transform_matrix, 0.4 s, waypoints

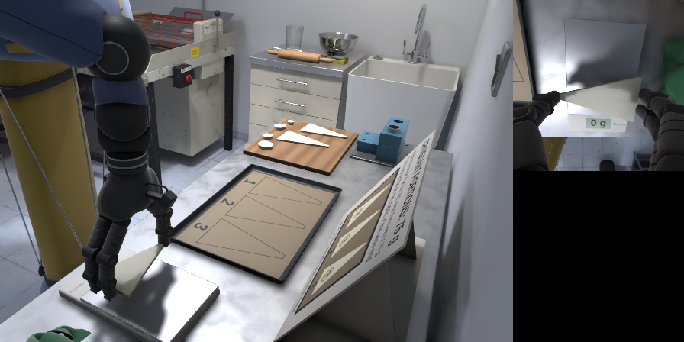R 550 -690 78, -1 -4 -100, -29 -96 4, 127, tips 0 -75 177, 15 75 179, -15 75 179. Camera 839 -1181 549, -15 87 -47, 98 19 4
matrix: 0.957 -0.291 -0.012 0.550 -0.291 -0.956 -0.038 -0.690 0.000 0.040 -0.999 0.078; gripper: 0.127; thumb: 0.000 -0.075 0.177; index: 0.015 0.075 0.179; middle: -0.015 0.075 0.179

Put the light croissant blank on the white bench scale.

matrix: 0.956 -0.292 -0.012 0.547 -0.292 -0.956 -0.039 -0.693 0.000 0.041 -0.999 0.063; gripper: 0.112; thumb: 0.000 -0.069 0.178; index: 0.015 0.071 0.180; middle: -0.015 0.070 0.180
